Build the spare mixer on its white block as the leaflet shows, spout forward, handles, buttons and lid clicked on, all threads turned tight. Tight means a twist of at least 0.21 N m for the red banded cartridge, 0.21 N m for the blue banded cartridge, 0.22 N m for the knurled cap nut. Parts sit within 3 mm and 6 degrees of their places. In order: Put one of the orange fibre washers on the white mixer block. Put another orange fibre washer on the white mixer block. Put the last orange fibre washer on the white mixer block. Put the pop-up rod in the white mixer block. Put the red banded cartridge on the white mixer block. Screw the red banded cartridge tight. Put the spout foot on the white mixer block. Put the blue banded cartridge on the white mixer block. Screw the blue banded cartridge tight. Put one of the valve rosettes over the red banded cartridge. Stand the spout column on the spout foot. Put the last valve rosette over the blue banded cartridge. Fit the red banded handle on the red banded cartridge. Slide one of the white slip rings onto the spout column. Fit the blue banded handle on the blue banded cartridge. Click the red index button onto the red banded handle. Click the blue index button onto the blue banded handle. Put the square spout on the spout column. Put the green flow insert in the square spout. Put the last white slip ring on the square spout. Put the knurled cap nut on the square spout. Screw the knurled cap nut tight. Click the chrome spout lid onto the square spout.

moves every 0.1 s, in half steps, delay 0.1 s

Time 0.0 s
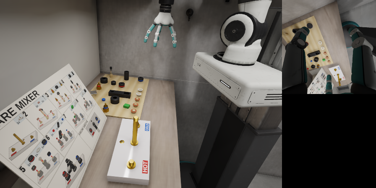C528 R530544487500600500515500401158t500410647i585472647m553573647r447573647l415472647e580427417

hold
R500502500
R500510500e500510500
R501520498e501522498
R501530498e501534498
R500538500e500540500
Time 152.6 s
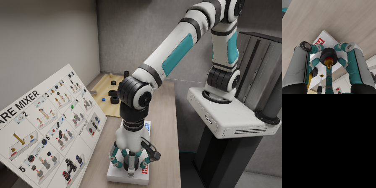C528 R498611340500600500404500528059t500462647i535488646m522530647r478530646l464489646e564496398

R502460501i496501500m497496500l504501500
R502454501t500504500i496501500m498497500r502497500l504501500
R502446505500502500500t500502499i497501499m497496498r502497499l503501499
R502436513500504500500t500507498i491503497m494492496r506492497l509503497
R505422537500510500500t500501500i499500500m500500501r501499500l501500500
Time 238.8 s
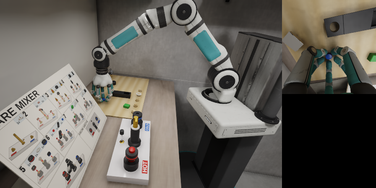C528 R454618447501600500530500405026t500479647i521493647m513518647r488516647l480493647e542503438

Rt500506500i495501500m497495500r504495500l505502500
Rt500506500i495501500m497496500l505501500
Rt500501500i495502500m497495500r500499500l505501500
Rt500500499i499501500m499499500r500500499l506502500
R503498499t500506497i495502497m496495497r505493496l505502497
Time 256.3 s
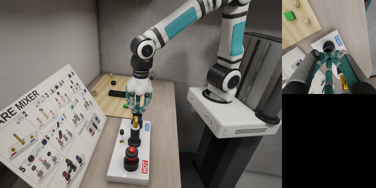C528 R502595390499600500504500400006t500490644i511496645m507510645r493509645l489496645e584482424

R503506504
R503502504
hold
hold
R503500504
R503498504
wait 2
Rt500508495i485505490m491487490r510487490l516506489
Rt500499499i495501496m497496496r503495496l506502495
Rt500490501i506498500m504505500r496505500l493498499
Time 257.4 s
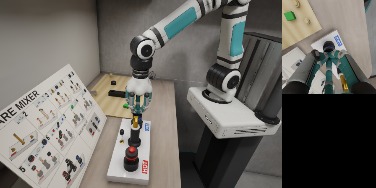C528 R502595391500600500504500400006t500491644i511497645m507510645r493510645l489496646e584482424

Rt500487502i511496501m506509501r494509501l489497501
Rm507509503r493510502
Rm504506502r496506502
R502498501t500498501
hold
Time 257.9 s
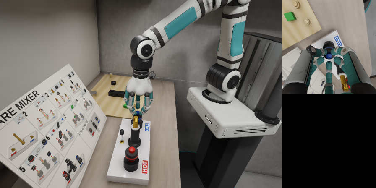C528 R502595391500600500504500400030t500477646i522493646m513519646r486519647l479493646e584482424

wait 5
R501502503
R501504503
R501506503
R502506501
hold
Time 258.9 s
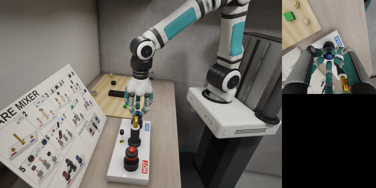C528 R502596391500600500504500400031t500477647i522493646m514519646r486519647l478493646e584482424

hold
R501498503t500502500i499500500m499499500r501498500l501500500
Rt500505500i496501500m497496500r503496500l504501500
Rt500505500r503496500
Rt500505500i496501501m497496500r501499500l505501500
Rt500505500i496501500m497496500l505502500
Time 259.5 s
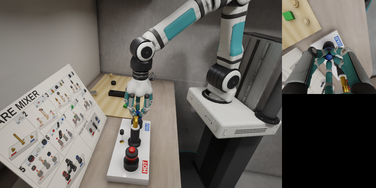C528 R502596390500600500504500400024t500481647i520494646m512516647r488517647l481494647e583482424

Rt500505500i495502500m497496500r500500499l505502500
Rt500500499i495502500m497496500l503501500
Ri495502500m500499499l500500499
Rt500504498i497501498m498496497r502497498l505501497
Rt500509497i492503495m494491495r506492496l511503495
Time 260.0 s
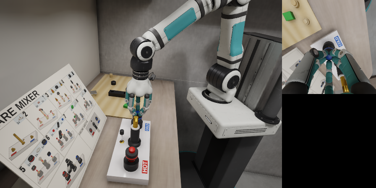C528 R502596391500600500504500400020t500483647i515495648m509514648r488517647l484495648e583482424

Rt500510496i490503493m493489493r507490494l513504493
Rr505493496
Rt500509496i490503494m492489493r505493496l513504493
Rt500509495
hold
Rt500510495m492488493l514504493
Ri489503494m492488492l514504492
Rt500511495m492487492r506492495l515504492
Rt500512494i487504493m491486491r507491494l516505491
Rt500512493i487504492m491485490r507490494l517505490
R502496501
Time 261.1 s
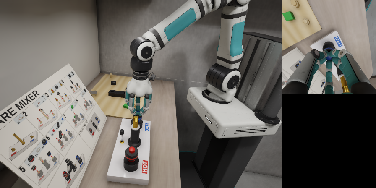C528 R502596391500600500503500400015t500486647i514496646m509513647r491514645l485495647e583482424

R502494501
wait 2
Rt500506497i494502497m495492496r503495497l509503496
Rt500501500i500500501m499500500r500500501l501500500
Rt500499500i501500500m500501500r500501500l499500500
Rm500501499r500501499
Rt500500499i500500499m501500499r499501499l500500499
Rt500499499i501500499m501501499l499500499
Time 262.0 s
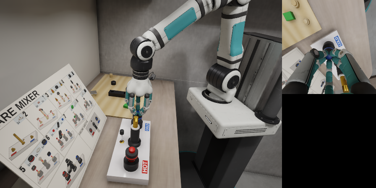C528 R502596391500600500504500400018t500484647i515495647m509514647r490515645l483495648e584482424

Rt500495499i505498499m503504500r497504500l496499499
Rt500493499i506498500m503504500r496505501l495498499
Rt500495500
R501498503r498502501l498499500
Rr500500501
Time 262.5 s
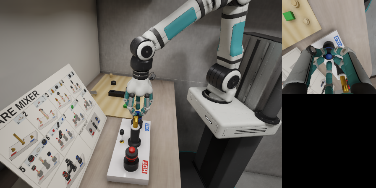C528 R502595390500600500504500400030t500477646i521493646m513518647r486519646l478493646e584482424

Rr501499500
Rr501499500
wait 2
R500486504
R496474511t500498500i502499500m502502500r498501500l498499500
R486472538500496500500t500495500i506498500m504505500r496504500l495498500
R471478564500494500500t500492500i509497500m506507500r495507500l492497500
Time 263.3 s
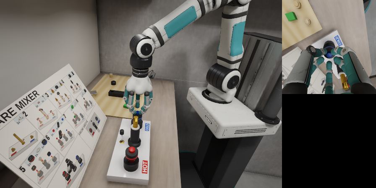C528 R501593391500600500504500400030t500477647i522493646m513518647r487519646l478493646e585482425

R458492589500494500500t500490500i510497500m506509500r494509500l490497500
R450506603500492500500t500489500i511496500m507509500r493510500l489497500
R447518608500492500500t500489500i511496500m507510500r493510500l488496500
R449526609500494500500t500489500i511496500m507510500r493510500l488496500
R449528609502496501500t500489500i511496500m507510500r493509500l489496500
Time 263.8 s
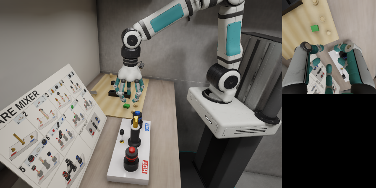C528 R490592414501600499510499401060t500462647i536488646m522530647r478531646l465489646e579483428

R447528608502496501500
R448528606501496503500
R448530606501496503500i502500500m501501500
R448530606502496501500
R450530603502496501500
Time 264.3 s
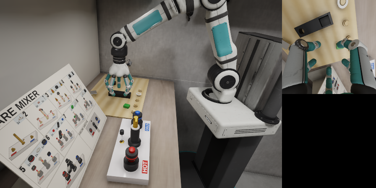C528 R475600443500600499514499401082t500451647i546485646m529540647r471539646l454485646e564488435

R458528589502496501500
R468526571502496501500
R478522547
R487520527
R494514511
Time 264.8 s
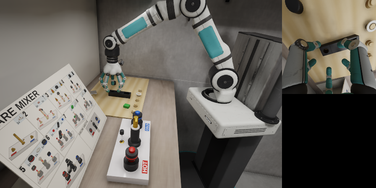C528 R465608464501600499517499402082t500451647i546485646m529540647r471539646l454485646e551496443

R498506504501498503500
hold
R503498499
hold
hold
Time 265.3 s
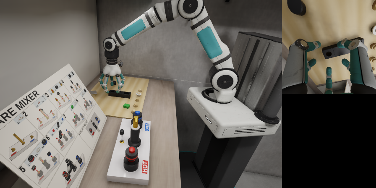C528 R464610466500600500518500402082t500451647i546485646m529540647r471539646l454485646e550497444

hold
hold
R503500499
hold
R503498499
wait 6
R502506501
R502514501t500502500i499500500m499499500r501499500l501501500
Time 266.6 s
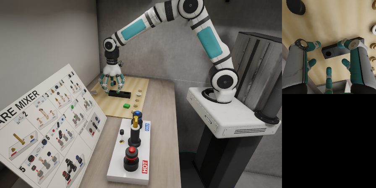C528 R464610466500600500518500402082t500451647i546485646m529540647r471539646l454485646e550497444

R502522501i498501500m498498500l502501500
R502526501t500506499i492503499m495493499r505493499l508503499
R502524501t500503500i498501500m499498500r501498500l502501500
R502518501t500505500i497501500m498497500r502497500l503501500
R503510499t500504501i497501501m498497501r502497501l503501501
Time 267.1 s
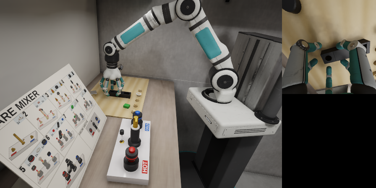C528 R464616466500600500518500402072t500455646i542487646m526535646r474536646l458487646e548499445

Rt500505500m497496500
Rt500505500i496501500m501500500r503497500l504501500
Rt500506500i501500500m501501500r503496500l505501500
Rt500505500r503496500l505501500
Rt500505500r503496500l505502500
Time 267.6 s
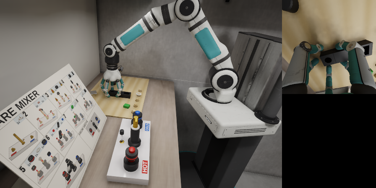C528 R464618466500600500518500402064t500463647i540487647m525535647r477532646l462488647e547500445

Rt500505500r503496500l505502500
Rt500505500r503496500l505502500
Rt500505500r503496500l505502500
Rt500505500r503496500l505502500
Rt500505500r503496500l505502500
